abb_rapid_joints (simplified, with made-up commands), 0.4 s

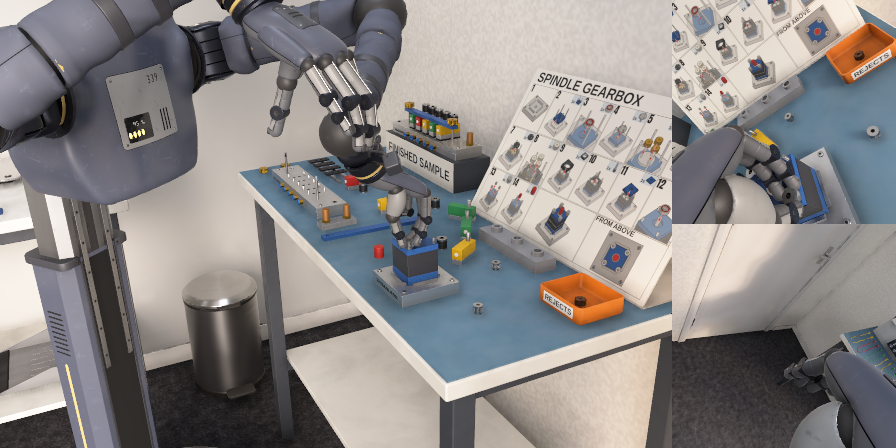R joints 100 43 -68 103 -108 97 -126, 559 -184 383, 0 0 -100, 100 0 0, 96, tips 15 -12 123, 21 106 124, 4 106 125, -13 107 122, -28 104 102. L joints 102 25 -120 109 71 -93 145, 502 160 108, -1 0 -100, -50 -86 0, 6, tips 16 -37 125, 24 -58 125, 6 -57 125, -9 -40 63, -21 -39 57. Torso joints 745. Base. Camera 939 -806 575, -47 80 -38, 87 49 -5
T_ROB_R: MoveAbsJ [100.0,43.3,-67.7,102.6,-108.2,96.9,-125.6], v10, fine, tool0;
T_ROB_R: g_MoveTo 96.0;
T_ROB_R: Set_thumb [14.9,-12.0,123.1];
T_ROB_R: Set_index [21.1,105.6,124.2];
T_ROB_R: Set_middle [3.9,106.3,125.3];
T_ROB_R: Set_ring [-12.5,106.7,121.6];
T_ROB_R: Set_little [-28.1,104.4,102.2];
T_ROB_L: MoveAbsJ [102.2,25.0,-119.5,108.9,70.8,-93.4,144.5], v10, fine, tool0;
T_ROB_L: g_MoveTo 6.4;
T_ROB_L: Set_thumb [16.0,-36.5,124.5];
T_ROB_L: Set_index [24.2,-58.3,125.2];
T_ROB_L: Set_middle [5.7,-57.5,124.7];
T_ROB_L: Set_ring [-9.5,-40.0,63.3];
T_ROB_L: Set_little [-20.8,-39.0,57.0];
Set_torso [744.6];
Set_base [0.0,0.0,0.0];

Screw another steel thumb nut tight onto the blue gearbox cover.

T_ROB_R: MoveAbsJ [100.0,43.2,-67.7,102.5,-108.2,96.9,-125.7], v10, fine, tool0;
T_ROB_L: MoveAbsJ [106.7,39.9,-126.0,122.2,47.5,-66.9,106.2], v150, fine, tool0;
T_ROB_L: g_MoveTo 0.0;
T_ROB_L: Set_thumb [15.2,-48.6,120.6];
T_ROB_L: Set_index [22.2,-52.3,123.2];
T_ROB_L: Set_middle [5.7,-52.5,122.7];
T_ROB_L: Set_ring [-10.4,-40.0,58.4];
T_ROB_L: Set_little [-20.6,-39.8,53.3];
Set_base [0.0,-0.2,0.0];
